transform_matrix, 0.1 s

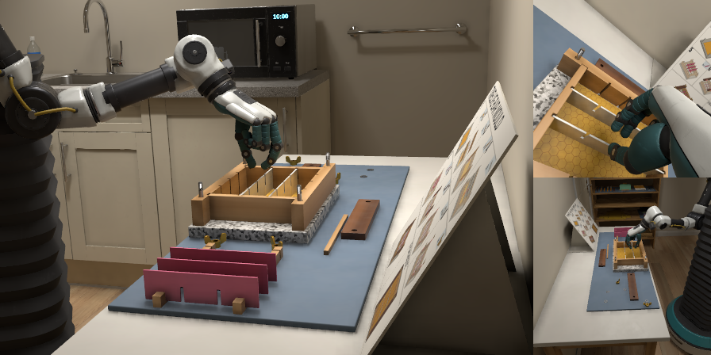R 529 -280 106, 2 -4 -100, 83 -56 4, 13, tips 15 33 124, 24 61 126, 6 61 125, -10 40 66, -22 39 60. Base. Camera 250 -1500 387, 23 94 -24, 97 -24 -4
matrix: 0.557 0.830 0.022 0.529 0.830 -0.556 -0.038 -0.280 -0.020 0.040 -0.999 0.106; gripper: 0.013; thumb: 0.015 0.033 0.124; index: 0.024 0.061 0.126; middle: 0.006 0.061 0.125; ring: -0.010 0.040 0.066; little: -0.022 0.039 0.060
base: 0.000 0.000 0.000

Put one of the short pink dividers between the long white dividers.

matrix: 0.557 0.830 0.022 0.530 0.830 -0.556 -0.039 -0.278 -0.020 0.040 -0.999 0.106; thumb: 0.016 0.032 0.124; ring: -0.010 0.040 0.065; little: -0.021 0.039 0.059
base: -0.002 -0.006 0.000
